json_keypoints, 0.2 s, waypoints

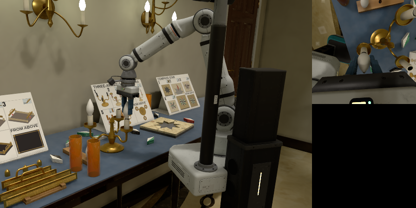R 284 372 997, 1 0 -100, 92 39 1, 33. Base. Camera -933 681 1333, 91 -34 -23, -34 -94 4
{"arm": {"points": [283.1, 371.5, 1116.9, 259.4, 361.1, 996.7, 308.6, 382.1, 997.1]}, "base": [0.0, 0.0, 0.000]}

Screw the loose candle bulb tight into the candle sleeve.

{"arm": {"points": [281.3, 372.7, 1115.8, 256.7, 375.3, 995.8, 306.2, 372.1, 995.9]}, "base": [0.3, 0.0, 0.000]}
